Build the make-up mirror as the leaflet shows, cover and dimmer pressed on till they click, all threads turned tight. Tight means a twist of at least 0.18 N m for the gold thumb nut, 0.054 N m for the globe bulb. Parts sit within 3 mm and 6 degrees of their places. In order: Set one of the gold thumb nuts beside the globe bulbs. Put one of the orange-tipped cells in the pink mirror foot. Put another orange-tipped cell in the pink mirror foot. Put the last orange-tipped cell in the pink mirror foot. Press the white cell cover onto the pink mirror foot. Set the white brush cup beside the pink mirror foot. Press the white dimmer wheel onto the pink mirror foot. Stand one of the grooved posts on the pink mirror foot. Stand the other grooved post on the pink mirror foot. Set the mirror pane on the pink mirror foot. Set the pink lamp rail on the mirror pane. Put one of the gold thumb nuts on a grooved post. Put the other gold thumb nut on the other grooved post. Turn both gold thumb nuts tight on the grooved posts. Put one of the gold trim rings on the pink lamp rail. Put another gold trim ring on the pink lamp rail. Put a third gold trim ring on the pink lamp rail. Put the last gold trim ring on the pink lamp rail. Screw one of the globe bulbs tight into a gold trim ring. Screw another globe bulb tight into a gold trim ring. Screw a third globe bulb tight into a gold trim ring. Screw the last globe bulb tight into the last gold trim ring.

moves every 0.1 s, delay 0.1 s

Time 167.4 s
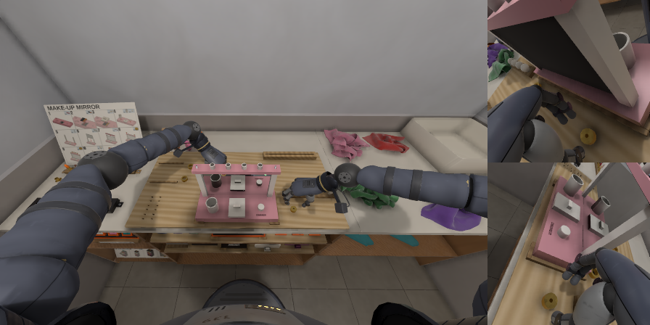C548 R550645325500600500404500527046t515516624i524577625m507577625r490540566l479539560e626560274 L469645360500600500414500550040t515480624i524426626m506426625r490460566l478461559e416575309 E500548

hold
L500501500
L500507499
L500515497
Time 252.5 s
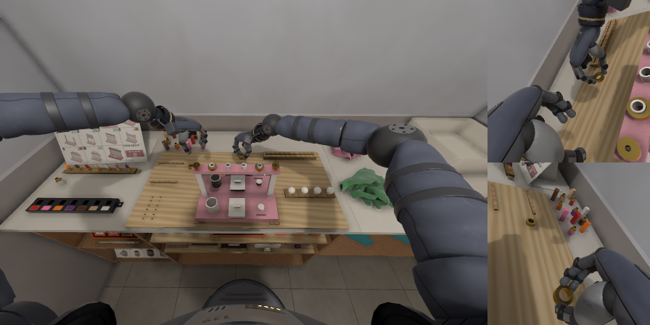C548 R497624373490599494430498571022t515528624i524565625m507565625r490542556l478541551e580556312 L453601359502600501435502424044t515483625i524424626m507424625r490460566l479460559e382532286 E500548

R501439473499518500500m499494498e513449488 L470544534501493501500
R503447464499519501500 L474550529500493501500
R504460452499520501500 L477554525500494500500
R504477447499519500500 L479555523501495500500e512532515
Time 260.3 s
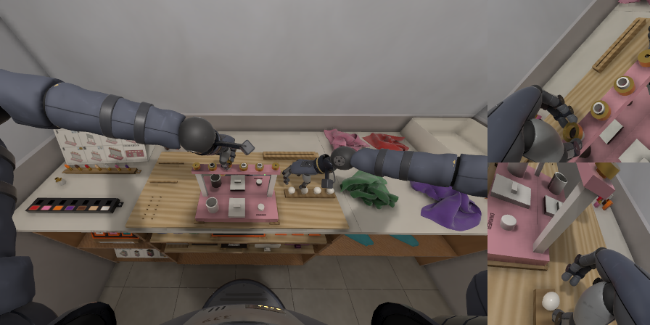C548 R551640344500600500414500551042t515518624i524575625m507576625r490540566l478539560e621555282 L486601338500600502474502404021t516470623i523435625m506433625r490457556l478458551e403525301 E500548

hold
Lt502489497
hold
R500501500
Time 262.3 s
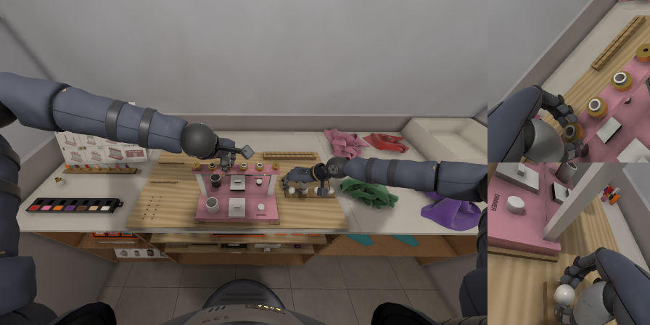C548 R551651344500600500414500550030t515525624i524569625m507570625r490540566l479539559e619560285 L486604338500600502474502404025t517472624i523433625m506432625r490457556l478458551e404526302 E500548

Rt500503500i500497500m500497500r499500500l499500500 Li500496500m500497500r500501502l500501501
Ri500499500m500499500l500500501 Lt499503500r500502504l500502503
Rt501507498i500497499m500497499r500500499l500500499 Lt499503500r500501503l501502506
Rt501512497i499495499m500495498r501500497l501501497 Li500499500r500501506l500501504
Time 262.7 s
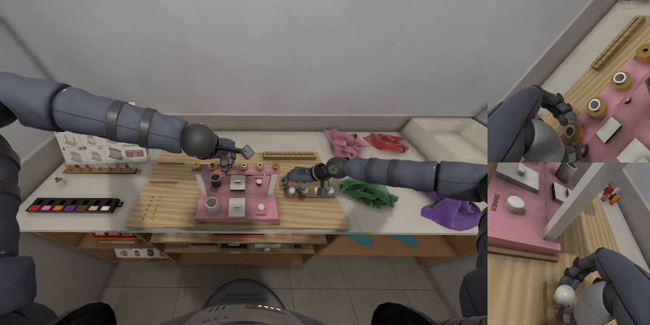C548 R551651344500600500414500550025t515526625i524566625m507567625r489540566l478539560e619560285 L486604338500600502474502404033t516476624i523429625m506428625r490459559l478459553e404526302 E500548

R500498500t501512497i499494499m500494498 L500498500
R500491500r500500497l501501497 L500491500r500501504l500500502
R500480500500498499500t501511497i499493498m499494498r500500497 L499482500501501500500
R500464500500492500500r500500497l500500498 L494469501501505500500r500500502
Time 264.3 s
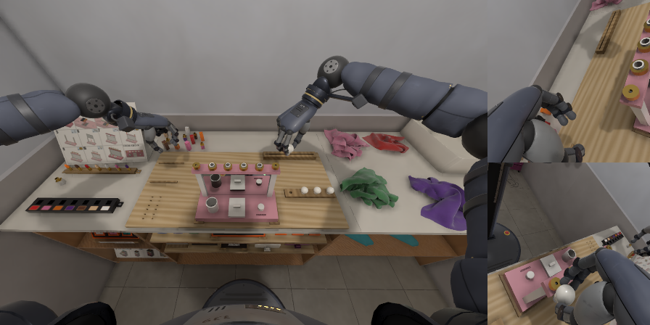C548 R532587343500600500417500444023t515528624i524565625m506566625r490543556l478542550e601541301 L431594352500600500435500424035t516478624i523428625m506428625r490460566l479461559e369538269 E500548

R438500495500473500500e435500528 L456525511500510501500e499513500
R438500495500474500500e429501523 L468519508500508501500
R437500495500474500500e425503516 L480512505501506501500
R437501495501473500500e420503508 L490506502
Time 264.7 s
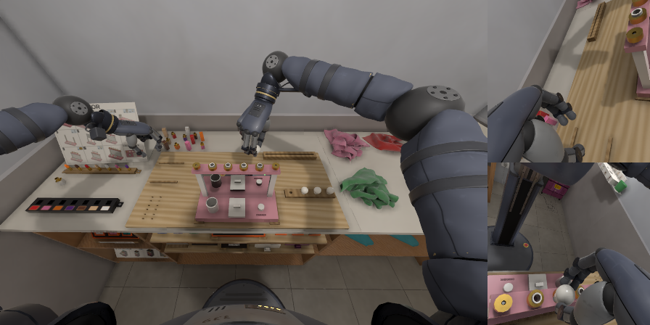C548 R502587341501600499450500413023t515528624i524565625m506566625r490543556l478542550e565541314 L412605357501600500424500435035t516478624i523428625m506428625r490460566l479461559e368545269 E500548

R438501495501474501500e415502500
R445505495500477500500 L500500499500500500500
R455510496500481500500
R473514497501488500500
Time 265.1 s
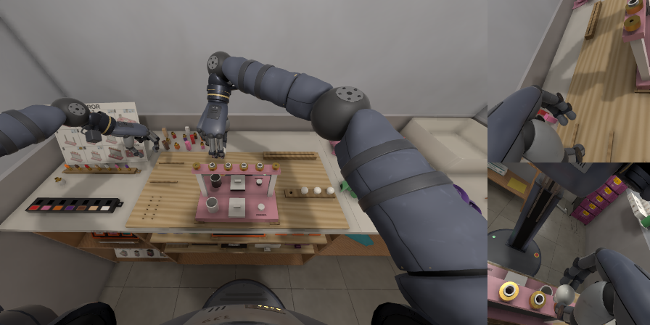C548 R477588339500600499484499401023t515528624i524565625m506566625r490543556l478542550e530544312 L410606357500600501423501436035t516478624i523428625m506428625r490460566l479461559e368545269 E500548

R491515499
R501509501
R503503501
hold
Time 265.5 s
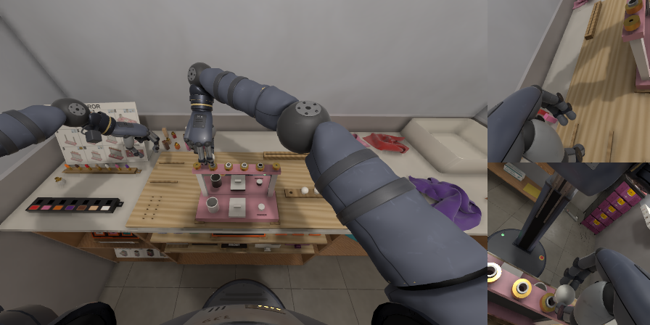C548 R472593338500600500491500400023t515528624i524565625m506566625r490543556l478542550e526546310 L410606357500600501423500436035t516478624i523428625m506428625r490460566l479461559e368545269 E500548

hold
R499500500
Rt500512497
R501501501
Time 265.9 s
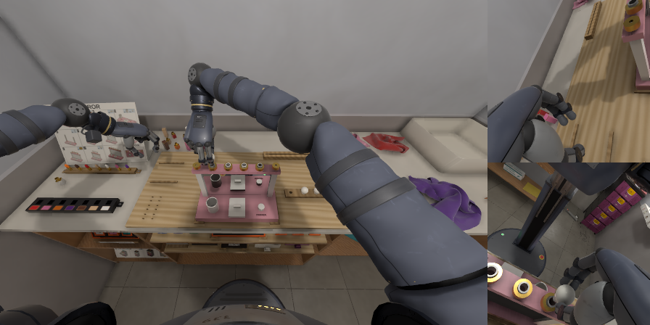C548 R472593339500600500491500400023t515528624i524565625m506566625r490543556l478542550e527546311 L410606357500600501423501436035t516478624i523428625m506428625r490460566l479461559e368545269 E500548

R501503502 L501499500
R500504502
R499504502
R499504501
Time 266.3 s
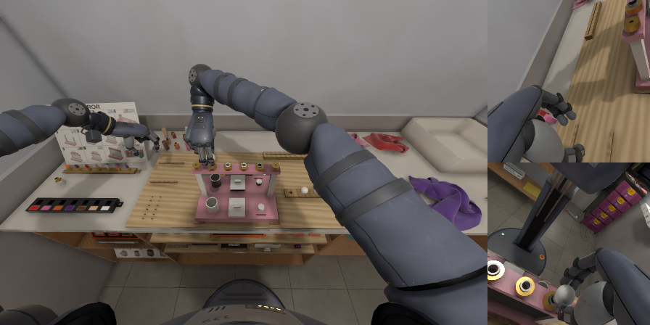C548 R472594339500600500491500400023t514528624i524565625m506566625r490543556l478542550e525547310 L410606357500600501423500436035t516478624i523428625m506428625r490460566l479461559e368545269 E500548

R500504500
R501503499
hold
hold
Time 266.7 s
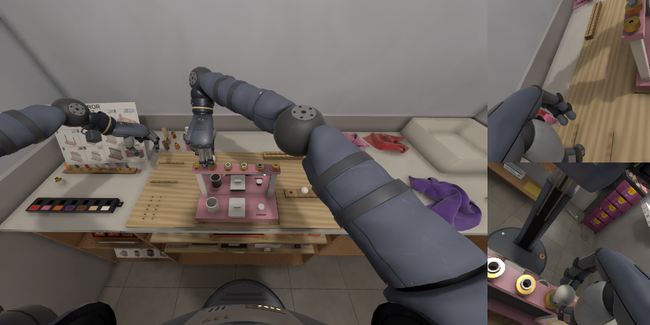C548 R472596339500600500491500400023t514528624i524565625m506566625r490543556l478542550e525548310 L410606357500600501423500436035t516478624i523428625m506428625r490460566l479461559e368545269 E500548

R500500500
hold
R500500500500508500500t501514496i499493498m500493498
R500500500500522500500e529498510
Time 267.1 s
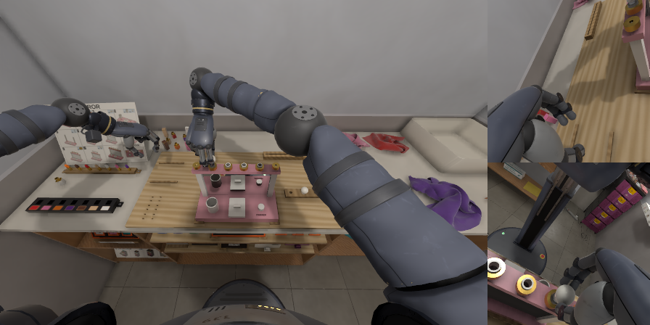C548 R472596339500600500491500400023t514528624i524565625m506566625r490543556l478542550e525548310 L410606357500600501423500436035t516478624i523428625m506428625r490460566l479461559e368545269 E500548

R500501500500536501500
R500501500500546501500t501515496
R500501500500551501500
R500501500500552500500
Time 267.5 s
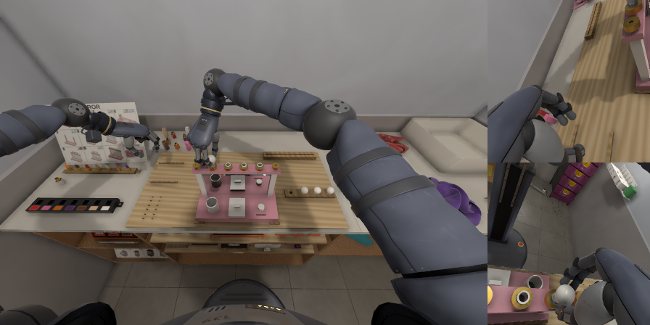C548 R472596339500600500447501415023t514528624i524565625m506566625r490543556l478542550e543548315 L410606357500600501423500436035t516478624i523428625m506428625r490460566l479461559e368545269 E500548

R499501500500552500500
R499501500500552500500e541475494
R499501500500549501500
R499501500500543501500
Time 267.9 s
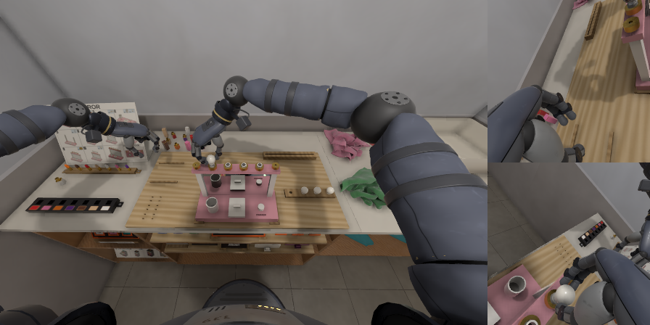C548 R472597339501600500403501476022t514528624i524565625m506566625r490543556l478542550e565542315 L410606357500600501423500436035t516478624i523428625m506428625r490460566l479461559e368545269 E500548

R499501500500539501500e500451487
R499501500500536500500
R498501500500534500500
R499501500500533500500e462445474
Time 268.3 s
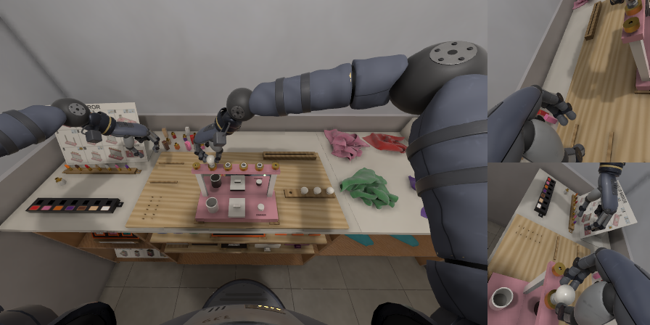C548 R472597339500600500406500534022t514528624i524565625m506566625r490543556l478542550e566522309 L410606357500600501423500436035t516478624i523428625m506428625r490460566l479461559e368545269 E500548

R500501501500532500500e460455474
R500501501500532500500e471477484
R500501501500532500500e485497498
R500501501500534501500e491511508
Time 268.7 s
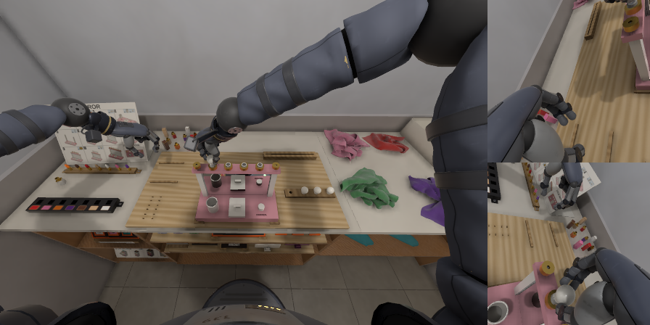C548 R472597339501600500436500577022t514528624i524565625m506566625r490543556l478542550e552504300 L410606357500600501423501436035t516478624i523428625m506428625r490460566l479461559e369545269 E500548

R500502502500542501500e489523515
R499502501500549500500e484534519
R499501501499552500500e478543521
R499501501499553500500t503515496e474550520
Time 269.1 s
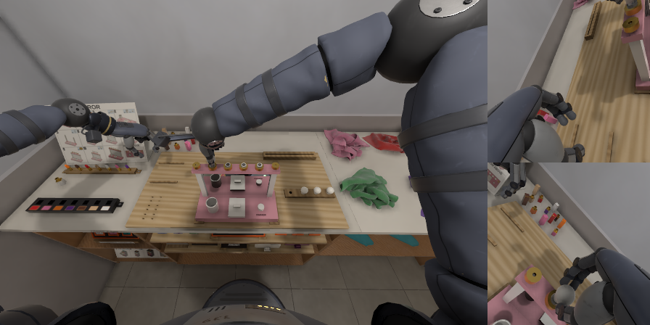C548 R472597340500600501493499600022t514528624i524565625m506566625r490543556l478542550e546517307 L410606357500600501423500436035t516478624i523428625m506428625r490460566l479461559e368545269 E500548

R500501501499553500500e470555516
R501502501499551500500e469556511
R501502500499544499500
R501502499499534499500
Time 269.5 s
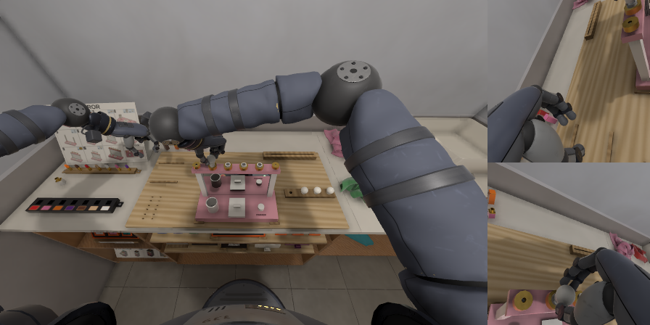C548 R472597340499600500563500578022t514528624i524565625m506566625r490543556l478542550e534537311 L410606357500600501423500436035t516478624i523428625m506428625r490460566l479461559e368545269 E500548

R500502499499519500500
hold
R501501500
hold
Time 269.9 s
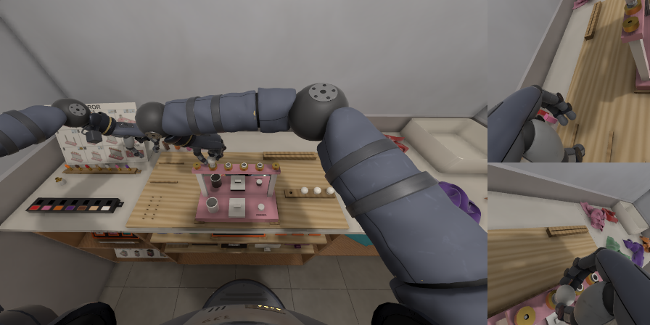C548 R472597340500600501579500561022t514528624i524565625m506566625r490543556l478542550e530539311 L410606357500600501423500436035t516478624i523428625m506428625r490460566l479461559e368545269 E500548

Rt502511498i499495499m500495499
Rt500503500i500499500m500499500
Rt500499500i500501500m500501500
R500502500500499500500t500498500i500502500m500502500
R500502500500494500500i500502500m500502500
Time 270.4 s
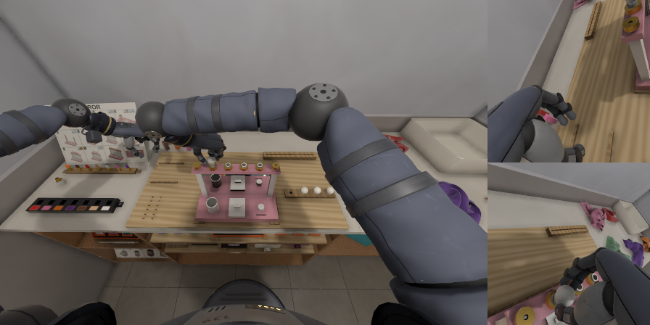C548 R472597340500600500579500561025t514526625i524566625m506566625r490543556l478542550e530539311 L410606357500600501423500436035t516478624i523428625m506428625r490460566l479461559e368545269 E500548

R500500500500482500500t500499500m500502500
R501499500499468500500e526501507
R501499499500457500500e536505509
R501500499500451500500e546514510
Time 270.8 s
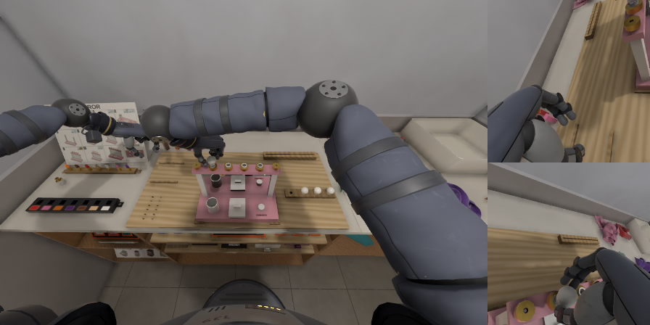C548 R472597340500600500554500584029t514525624i524567625m506569625r490543556l478542550e540539313 L410606357500600501423501436035t516478624i523428625m506428625r490460566l479461559e368545269 E500548

R501500500500448500500
R501500500500448501500
R500499499500448501500
R500499499500448500500e543507498
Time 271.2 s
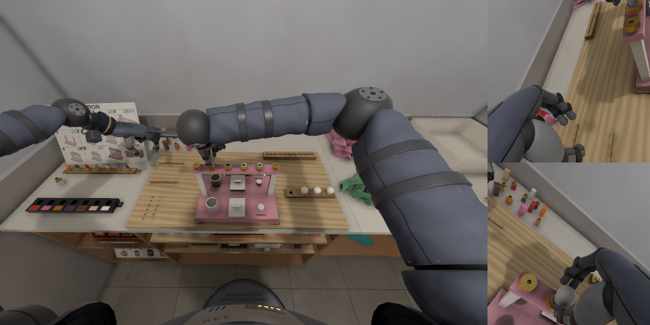C548 R472597340500600500491500600029t514524625i524567625m506569625r490543556l478542550e555543315 L410606357500600501423500436035t516478624i523428625m506428625r490460566l479461559e368545269 E500548

R501500500499450500500
R501500500499452501500i500501500r500499502l500499501
R500500501499454501500r500498506l501498505
R500499501500457501500t501500500i500501500r500499504l500498504
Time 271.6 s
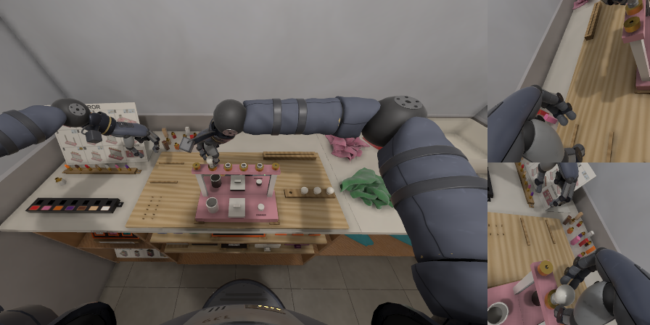C548 R472597339501600500426501567029t514524625i524568625m506569625r490543556l478542551e570547314 L410606357500600501423500436035t516478624i523428625m506428625r490460566l479461559e368545269 E500548

R500499501500458501500i500501500r500498506l501499506
R500500500500458501500
R500500500500457500500l501499504e484512503
R500500500500454500500r500500502l500500502
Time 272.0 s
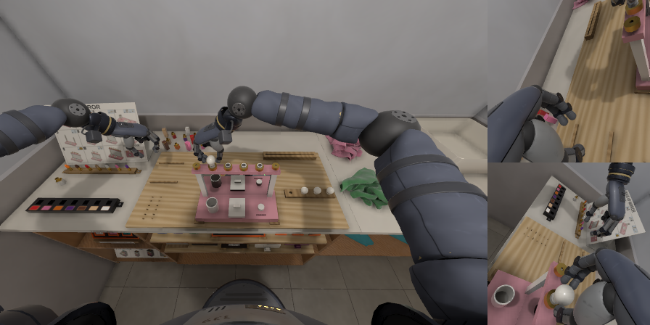C548 R472597339500600500401500511030t515524625i524569625m506569625r490540563l479540557e571554314 L410606357500600501423500436035t516478624i523428625m506428625r490460566l479461559e368545269 E500548

R500499500500450500500r500500502l500500501
R500500499500447500500
R500500500500447500500e445491500
R500501500500447500500e440480496
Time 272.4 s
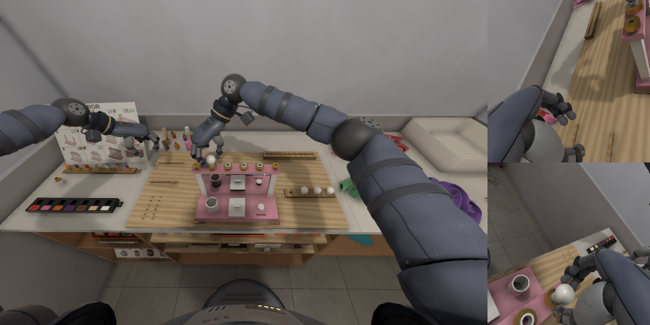C548 R472597339500600499424499435030t515524625i524569625m506569625r490540566l479539559e550557316 L410606357500600501423500436035t516478624i523428625m506428625r490460566l479461559e368545269 E500548

R500499500501448500500
R500499499501455500500
R500499500501464499500
R501500501501479499500
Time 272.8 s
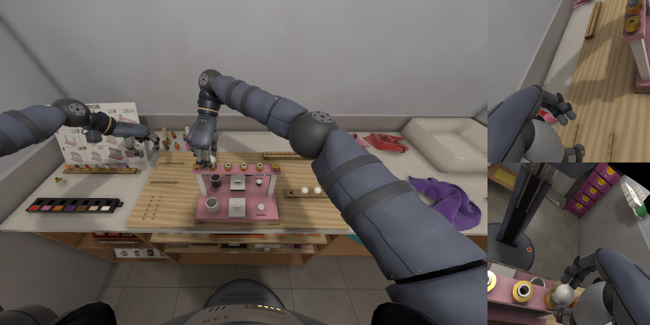C548 R472597339499600499477499403030t515524625i524569625m506569625r490540566l479539559e531553312 L410606357500600501423500436035t516478624i523428625m506428625r490460566l479461559e368545269 E500548

R501500500501492499500
hold
hold
hold
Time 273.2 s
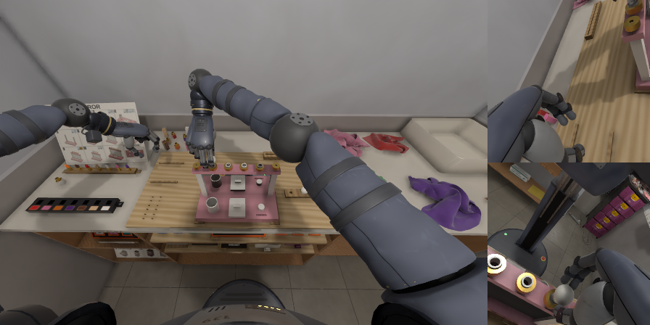C548 R472597339499600499496499400030t515524625i524569625m506569625r490540566l479539559e523552310 L410606357500600501423500436035t516478624i523428625m506428625r490460566l479461559e368545269 E500548

hold
hold
R500500501
hold
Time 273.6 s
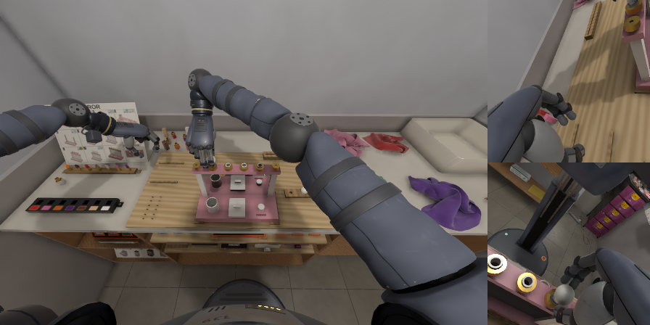C548 R472597339500600500496500400030t515524625i524569625m506569625r490540566l479539559e523552310 L410606357500600501423500436035t516478624i523428625m506428625r490460566l479461559e368545269 E500548

hold
hold
Rt500504500i500497500m500497500
Rt500505500i500496500m500495500
R501499499t500505500i500495500m500495500
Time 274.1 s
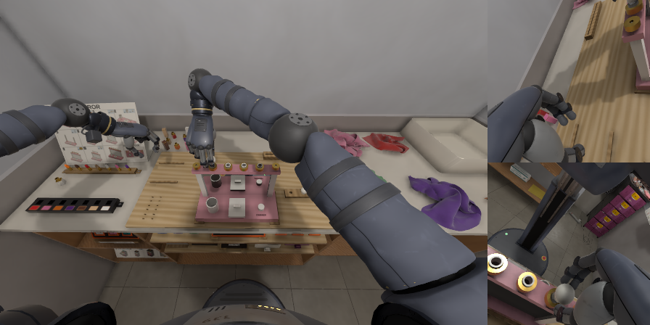C548 R472597340500600500496500400025t515527625i524567625m506567626r490540566l479539559e523552309 L410606357500600501423500436035t516478624i523428625m506428625r490460566l479461559e368545269 E500548

R501500499500501500500t500501500i499500500m500499500
R501500500500502500500t500507498i499498499m500498498r500500499
R501500500500504500500t501513496i499495498m500495497r500500497l500500497
R500500500500516500500t502516495i499493498m500492497l501500497e523500508 Le500501500
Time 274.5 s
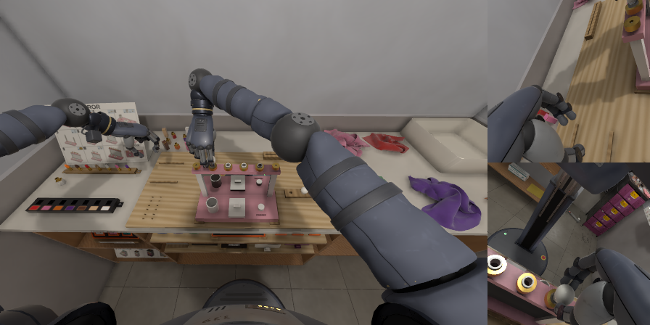C548 R472597339500600500493500400023t515529624i523566625m506566625r490540565l479539559e525552310 L410606357500600501423500436035t516478624i523428625m506428625r490460566l479461559e368545269 E500548

R500500500500531500500r500500497
R501500500500544500500t501514496i499493498r500500497l501501498
R501499499500551501500l500500498e567505512
R500499499500554501500r500500497l500500498
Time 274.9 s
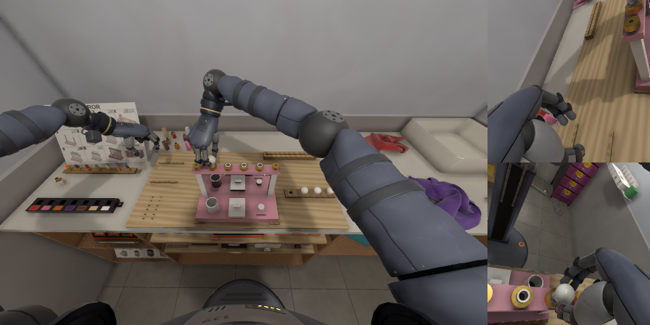C548 R472597339500600501439501421022t516529624i524566625m506565625r490540561l479540555e547554315 L410606357500600500423500436035t516478624i523428625m506428625r490460566l479461559e368545269 E500548

R500500499500554501500l500500498e559494501
R499500499500553501500r500501497l500501498
R499499499500552501500e540473494
R499499499499547501500e525462493
